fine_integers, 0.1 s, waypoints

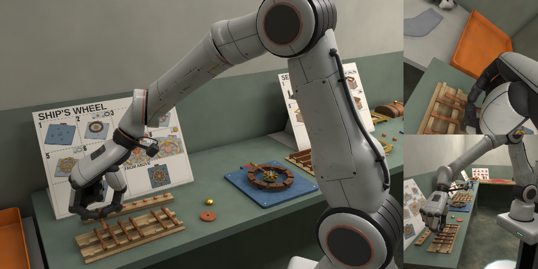R 629 -3 69, 2 0 -100, 71 71 1, 0, tips 24 54 155, 26 78 157, 9 62 91, -14 58 81, -30 59 73. Base. Camera 81 583 603, 39 -84 -38, -91 -42 -1
62940,-264,6880,11930,28903,70,0,2445,5423,15462,2624,7761,15704,936,6163,9126,-1399,5833,8115,-3047,5864,7343,0,0,0

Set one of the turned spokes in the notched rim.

57125,-10209,10236,13023,28526,-19,0,2521,6003,15177,2700,7211,15402,936,6357,8991,-1456,6088,7934,-3019,5908,7236,-13,-25,3
